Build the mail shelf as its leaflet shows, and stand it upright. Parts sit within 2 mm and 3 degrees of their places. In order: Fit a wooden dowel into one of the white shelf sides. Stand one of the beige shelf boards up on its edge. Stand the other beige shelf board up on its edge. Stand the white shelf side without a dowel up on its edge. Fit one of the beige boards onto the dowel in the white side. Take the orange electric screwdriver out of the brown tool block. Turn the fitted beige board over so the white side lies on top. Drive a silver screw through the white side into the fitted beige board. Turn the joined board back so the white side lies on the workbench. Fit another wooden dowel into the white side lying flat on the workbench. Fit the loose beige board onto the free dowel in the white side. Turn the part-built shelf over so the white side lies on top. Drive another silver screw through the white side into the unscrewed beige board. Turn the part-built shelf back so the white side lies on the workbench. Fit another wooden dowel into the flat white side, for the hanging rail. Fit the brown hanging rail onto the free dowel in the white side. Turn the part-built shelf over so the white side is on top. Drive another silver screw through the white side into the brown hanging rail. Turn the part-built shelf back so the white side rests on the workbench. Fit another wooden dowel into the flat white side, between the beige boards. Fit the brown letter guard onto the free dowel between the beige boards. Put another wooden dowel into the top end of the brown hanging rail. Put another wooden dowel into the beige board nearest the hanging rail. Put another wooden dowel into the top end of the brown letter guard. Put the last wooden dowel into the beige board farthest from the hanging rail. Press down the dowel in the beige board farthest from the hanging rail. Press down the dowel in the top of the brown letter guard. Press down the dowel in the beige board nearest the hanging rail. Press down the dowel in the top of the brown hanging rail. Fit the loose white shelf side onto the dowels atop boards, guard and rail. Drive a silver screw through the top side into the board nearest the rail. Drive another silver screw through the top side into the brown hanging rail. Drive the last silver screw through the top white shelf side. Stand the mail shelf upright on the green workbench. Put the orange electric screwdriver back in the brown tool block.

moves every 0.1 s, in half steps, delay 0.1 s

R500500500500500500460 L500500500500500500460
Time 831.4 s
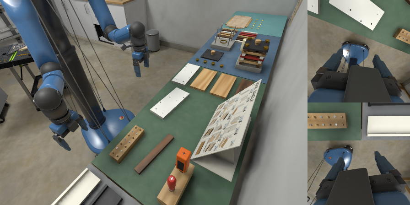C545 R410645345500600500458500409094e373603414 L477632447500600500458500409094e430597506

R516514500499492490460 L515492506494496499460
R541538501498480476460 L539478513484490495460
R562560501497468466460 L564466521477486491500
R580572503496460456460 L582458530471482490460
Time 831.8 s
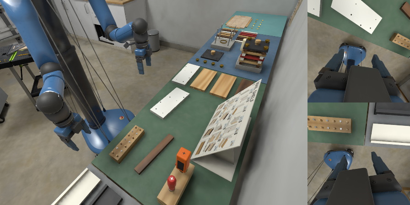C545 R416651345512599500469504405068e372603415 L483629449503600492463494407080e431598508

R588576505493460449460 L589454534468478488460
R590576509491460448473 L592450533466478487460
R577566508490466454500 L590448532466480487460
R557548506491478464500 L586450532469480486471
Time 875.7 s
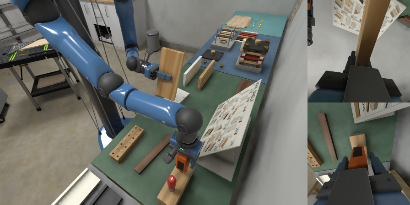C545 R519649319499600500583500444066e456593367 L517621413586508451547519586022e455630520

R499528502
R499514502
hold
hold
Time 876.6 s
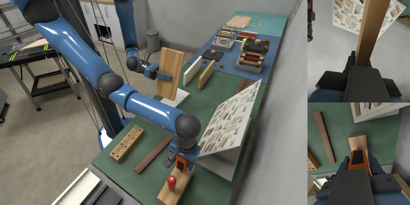C545 R519656319499600500583500444049e456594367 L517621413586508451547519586022e455630520

R500498500500500500490
R497498501500500500490
R497498501500500500490
hold
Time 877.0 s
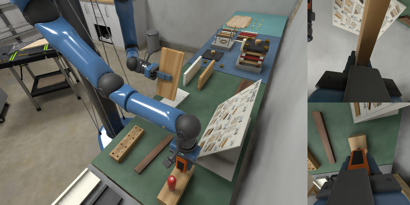C545 R519656319500600500583500444046e456594367 L517621413586508451547519586022e455630520

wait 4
R499474502 L514518520501492498500
R499450502 L530540540503482495500
R500436500 L540558558506476494500
R500434500 L547566567506472494500
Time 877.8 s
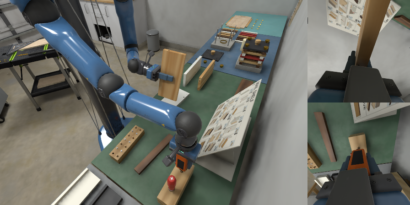C545 R519651319500600500583500444046e456594367 L521625417590507456542517589022e454629521

R499428502 L549570570505470491500
R503432511500504500500 L547566567505472491500
R514456548503522499500 L536552553506478494500
R525482589504540498500 L524534537504486498500
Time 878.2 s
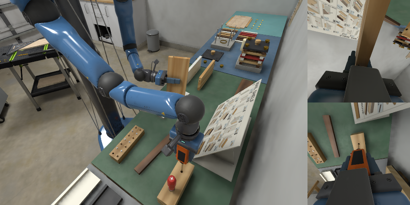C545 R520637320500600500582500443046e457592367 L531641432597503477523511597022e451629522

R526502610501546498500 L511518520501492498500
R521514614500548500500 L502504508
R516530611500548500500
R512542607501546498500
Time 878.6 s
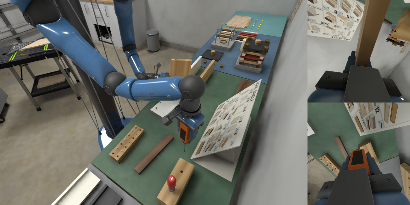C545 R525636339501600501562500422046e457600379 L535646437599502484516509598022e450629521

R508546602499544497500
R506544596499542497500
R505532579500534496500
R505516559500524496500
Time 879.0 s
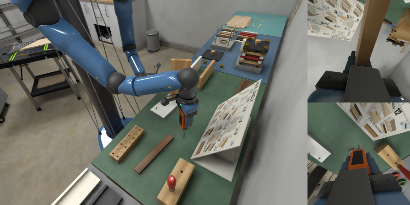C545 R527646362502600499532499405046e453609392 L535646437599502484516509598022e450629521

R503504530501512498500
hold
R498498499
hold
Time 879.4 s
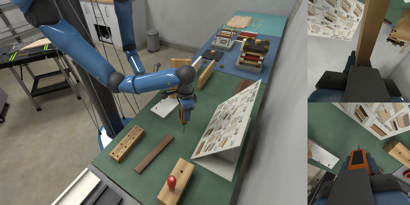C545 R528649373504600499517498401046e452611395 L535646437599502483516510598022e450629521

hold
hold
R499492502 L499494502
R500480500e500484500 L499482502e500484500
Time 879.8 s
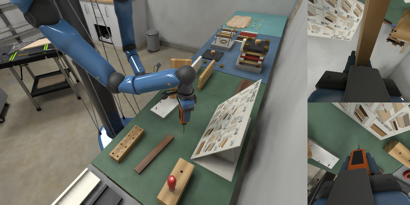C545 R528650372504600499517498401046e452611395 L535646437599502483516510598022e450629521

R500464500e500466500 L500466500e500466500
R500452500e500458500 L498454499e500458500
R497446501e503458499 L497448501e499460502
R497450501e500460500 L499452502e499460502
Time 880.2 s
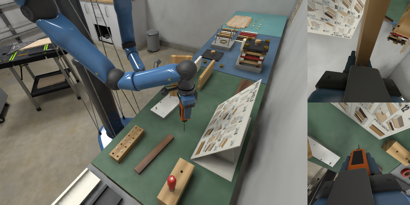C545 R528644372504600499517498401046e452605395 L535640437599502483516510598022e450623521

R499458502e500460500 L499458502e500460500
R499460502e500460500 L499460502e500460500
R500458500e500460500 L498460499e500460500
R500460500e500460500 L498462499e501460498
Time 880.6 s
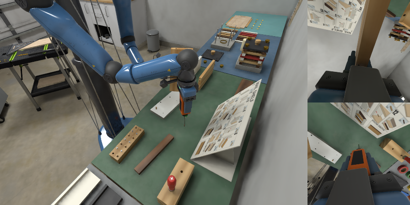C545 R528633373504600499517498401046e452596395 L535629437599502483516510598022e450614521

R500470500e497462501 L499470502e501460498
R497484501e497478501 L499484502e501476498
hold
hold
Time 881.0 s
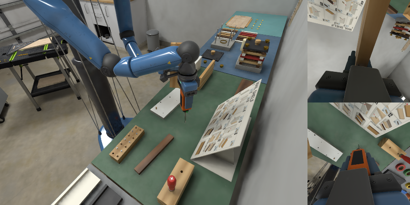C545 R528627372504600499517498401046e452589395 L535623437599502483516509598022e450607521

hold
hold
hold
B498502494
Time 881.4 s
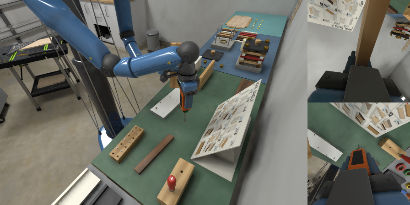C545 R528627372504600499517498401046e452589395 L535623437599502483516510598022e450607521

B494504483
B489507469
B485509457
B482512447
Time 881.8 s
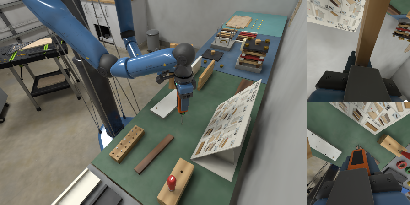C545 R523628369504600499512499401046e447589396 L533624433598502478521509597022e452607521

B480514439
B478516432
B476516428
B476516427
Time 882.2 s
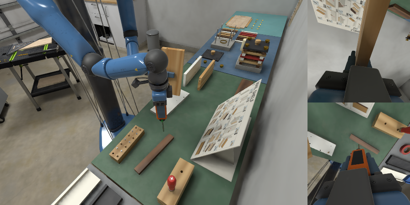C545 R502627361504600498496499400046e429589401 L522623423593502463536509593022e458607523

B477516428
B478516431
B480514437
B482512446
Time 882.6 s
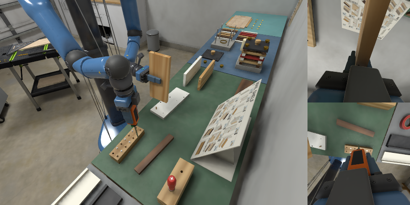C545 R471627356503600498474499403046e410589410 L505623412582502443556509582022e464607523

B485510456
B489507467
B494504480
hold
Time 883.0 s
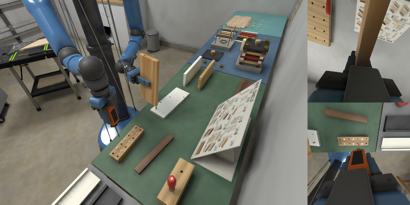C545 R449627357503600497458498409046e399589419 L491623406572502430569510572022e469607522

hold
hold
hold
hold
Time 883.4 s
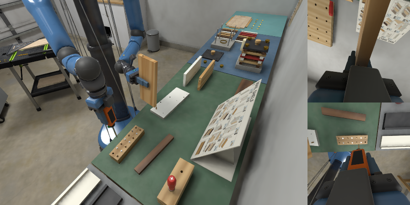C545 R447627356503600497457499410046e398589419 L490623405571502430570509571022e469607522

hold
R496510500502518501500 L514526515502498497500
R491528492502536501500 L530558527504496493500
R488538488503548502500 L543578534505496491500
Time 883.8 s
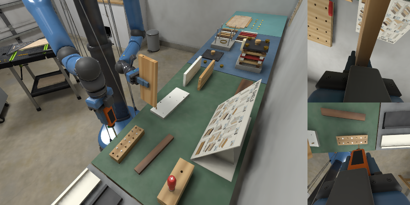C545 R447628356502600497452499412046e398589419 L491626406571502430570508571022e469607523

R486542487503554502500 L547586539507496492500
R487534490502546501500 L539574537506496494500
R491522495502532501500 L526550527505496496500
R496508500502516501500 L513524514
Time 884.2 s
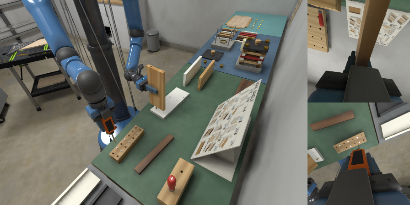C545 R444638354500600499424500436046e397589418 L501643414573500432568501573022e467606524

R497498501500504500500
hold
hold
hold
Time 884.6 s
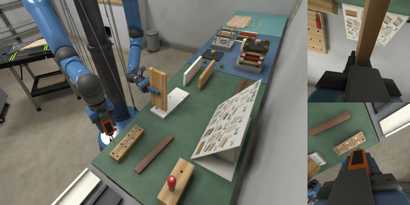C545 R444639353500600500419500441046e397588418 L502647416574500433567500574022e466607524

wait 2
L498498499
hold
R498498499
L499498502
hold
